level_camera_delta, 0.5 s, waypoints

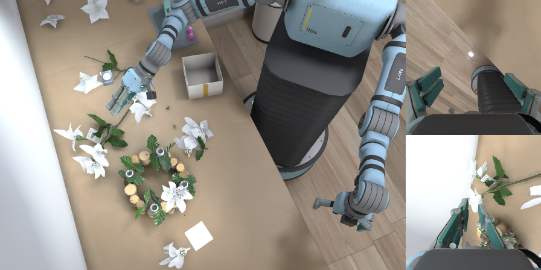R -292 1040 534, -64 60 -48, 47 80 37, 21. L 376 1048 186, 0 100 0, -92 0 39, 120. Camera 1230, -1 92 39, 100 1 0

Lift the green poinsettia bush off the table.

R475491486477549457500 L500500500500500500500
